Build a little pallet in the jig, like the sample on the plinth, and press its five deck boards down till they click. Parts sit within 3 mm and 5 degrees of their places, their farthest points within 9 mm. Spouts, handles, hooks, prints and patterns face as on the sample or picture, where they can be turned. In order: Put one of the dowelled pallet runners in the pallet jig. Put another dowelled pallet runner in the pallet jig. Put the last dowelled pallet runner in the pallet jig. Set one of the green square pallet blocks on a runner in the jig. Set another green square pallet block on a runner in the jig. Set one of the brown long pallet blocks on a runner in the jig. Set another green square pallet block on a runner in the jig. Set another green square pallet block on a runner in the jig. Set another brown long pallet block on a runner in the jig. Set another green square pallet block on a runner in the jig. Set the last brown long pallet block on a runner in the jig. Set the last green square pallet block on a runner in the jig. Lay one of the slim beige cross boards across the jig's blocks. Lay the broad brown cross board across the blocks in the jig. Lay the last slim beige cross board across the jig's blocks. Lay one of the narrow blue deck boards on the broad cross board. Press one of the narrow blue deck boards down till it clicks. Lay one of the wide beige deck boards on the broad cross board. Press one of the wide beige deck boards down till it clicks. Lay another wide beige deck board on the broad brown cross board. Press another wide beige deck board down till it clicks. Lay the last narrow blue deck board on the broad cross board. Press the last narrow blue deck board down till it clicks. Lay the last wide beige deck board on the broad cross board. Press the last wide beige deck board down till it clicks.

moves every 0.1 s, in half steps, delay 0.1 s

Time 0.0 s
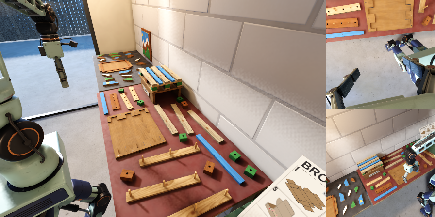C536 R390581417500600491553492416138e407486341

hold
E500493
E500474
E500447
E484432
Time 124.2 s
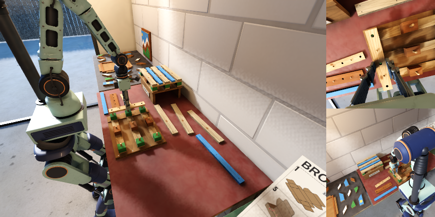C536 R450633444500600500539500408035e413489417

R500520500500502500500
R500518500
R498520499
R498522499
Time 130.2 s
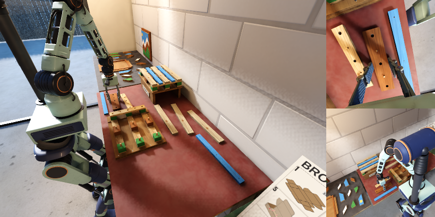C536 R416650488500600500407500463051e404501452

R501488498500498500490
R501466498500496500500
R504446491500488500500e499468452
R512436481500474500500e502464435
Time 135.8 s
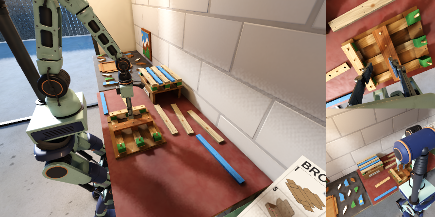C536 R459631425501600499520499402058e413488411

R478500565502538501500
R476500564502538501500
R476500564502538501500
R476500564502540501500
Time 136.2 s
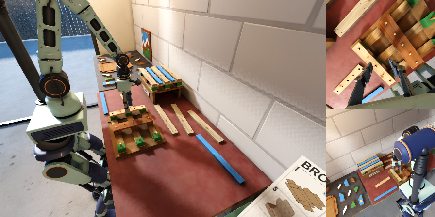C536 R454631440500600499492499400058e411488416

R478500565502540501500
R478500565500538500500
R476500564500538500500
R476502564502538501500
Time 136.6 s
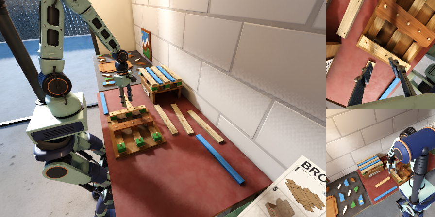C536 R449631454500600499464499407058e410489422

R476502564503538499500
R478502565503538499500
R476504564502538501500
R476506564500538500500
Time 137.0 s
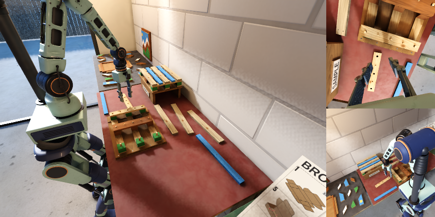C536 R444632468500600500438500421058e409491428

R479508563500538500500
R479510563502538501500
R479516558502536501500
R483520545502530501500
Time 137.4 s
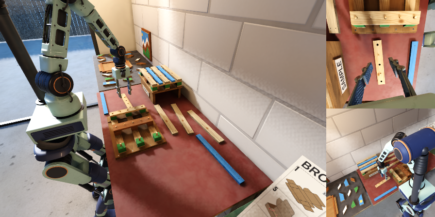C536 R439634481500600499419500442058e408494437

R490522528501522498500
R496514514501512498500
hold
R500500500502500501500
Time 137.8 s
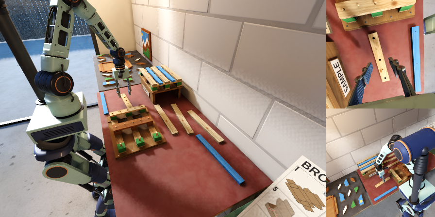C536 R437637487500600499411500454058e407497444

hold
hold
R503516503
R505536504
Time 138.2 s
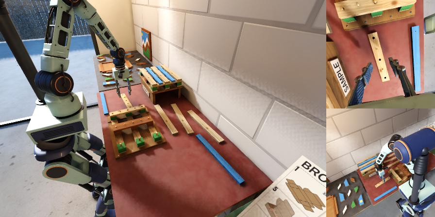C536 R437638487500600500411500454058e407497444

R505550504
R503550503
R501540503
R502526501
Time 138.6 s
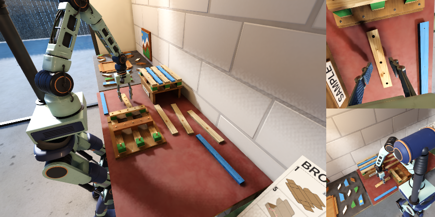C536 R438648488500600500411500453058e411502450

R500512500
hold
hold
R500500500500500500460
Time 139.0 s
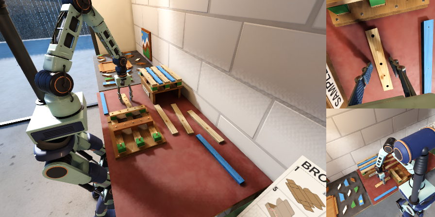C536 R438650488500600500412500453058e413504453

R500500500500500500460
R500500500500500500460
R500500500500500500460
R500500500500500500464
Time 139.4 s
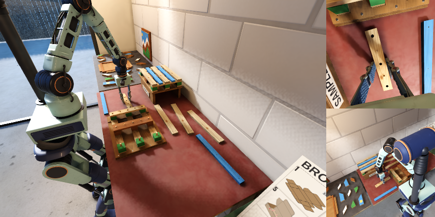C536 R438650488500600500412500453035e412504453

hold
R502496501
R502474501500498500500
R502446496500492500500
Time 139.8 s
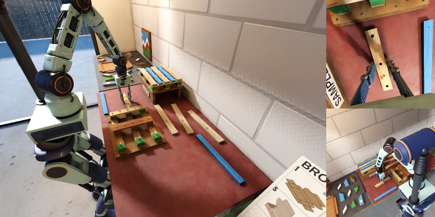C536 R438649488500600500412500453035e412504453

R505422485500480500500
R510412472500468500500
R520428445500462500500
R528454421499462502500
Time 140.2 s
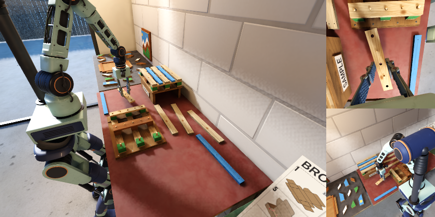C536 R440633484501600501421501438035e408495440

R535480406497462501500
R536494402498462499500
R537500400498462499500
R538500399498462499500
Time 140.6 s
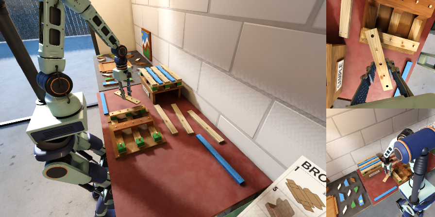C536 R447628463500600501442501418035e408490426

R537500401498462499500
R537500400500462500500
R538500399500462500500
R538500399498462499500
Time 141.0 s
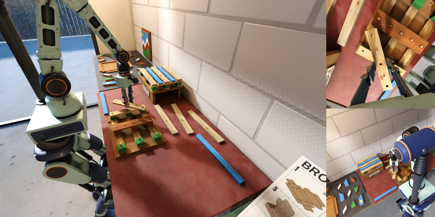C536 R455628441500600501467501406035e409488417

R536500398498460499500
R537500400498460499500
R538500403498462499500
R539500401498462499500
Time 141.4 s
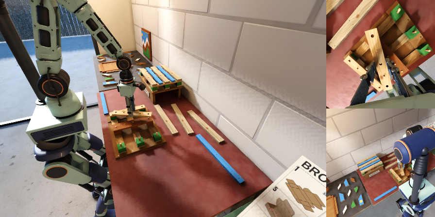C536 R463628419500600501495501400035e411488410

R538500399498462499500
R537502401498462499500
R536504402498462499500
R537506405499464497500
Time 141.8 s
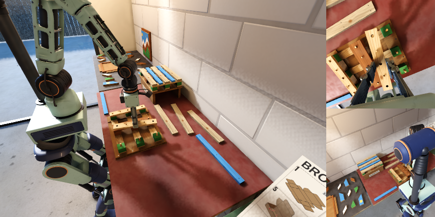C536 R471629397500600501524501403035e417489404

R529516430499474497500
R517524457498484499500
R508518482
hold
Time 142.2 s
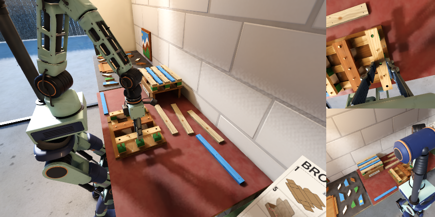C536 R476632383500600500540501408035e424492398

hold
hold
R500510500
R498518499
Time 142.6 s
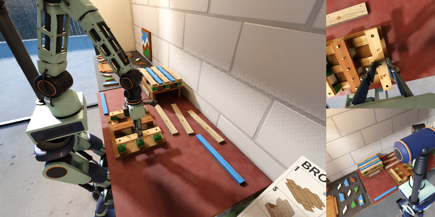C536 R476633383500600500540500408035e425492398

R498520499498500499500
R498518499
R500518500
R500522500
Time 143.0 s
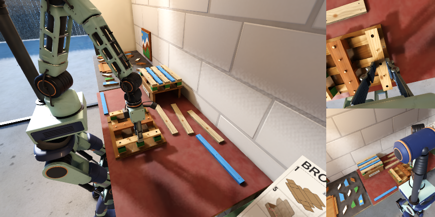C536 R476637383501600499540499408035e428494398

R500522500
R498522499
hold
R498516499
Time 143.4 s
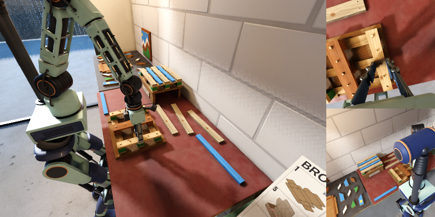C536 R476640383501600500540499408035e431495397

hold
hold
R498506499499500502510
R498498499
hold
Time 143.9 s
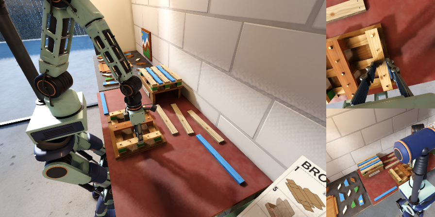C536 R476640383501600500540499408037e431495397

R502490501
R502472501
R507454503500498500500
R525462518500486500500
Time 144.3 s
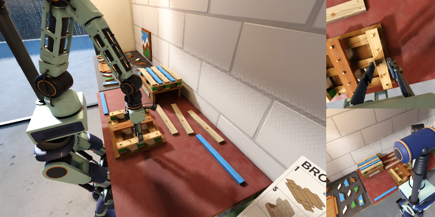C536 R476637383500600499540499408045e429494398

R546482535500474500503
R554496541499466502500
R552498540499462502500
R550498540502462501500
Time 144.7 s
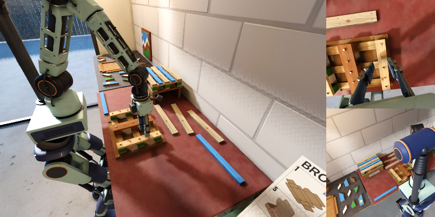C536 R484632389500600499554499416048e429494400

R552498540503462499500
R552500540501462498500
R550500540501462498500
R550500540500462500500
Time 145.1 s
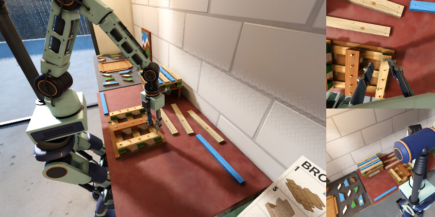C536 R495631398500600499576500435048e435498401

R551500538500464500500
R552502540501462498500
R552500540501462498500
R552500540501462498500
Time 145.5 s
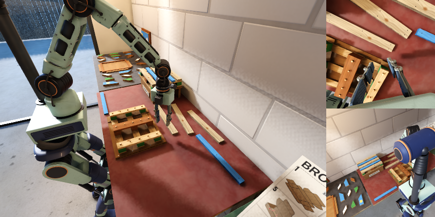C536 R506631406500600499591500459048e442502403

R550500540502462501500
R550502540502462501500
R552502540501462498500
R552502540501462498500
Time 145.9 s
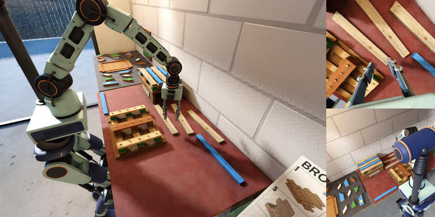C536 R518631415499600500599501487048e449508404

R552504540501462498500
R551506538501462498500
R551508538501462498500
R550510540501462498500
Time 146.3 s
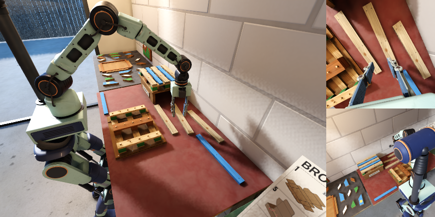C536 R529632423500600500599500516048e457516406

R548516536501466498500
R535520529501472498500
R523520517500478500500
R512512507500488500500
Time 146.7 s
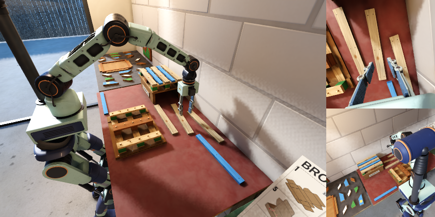C536 R539635431500600500592500540048e464526408

R504504502501496498500
hold
hold
hold
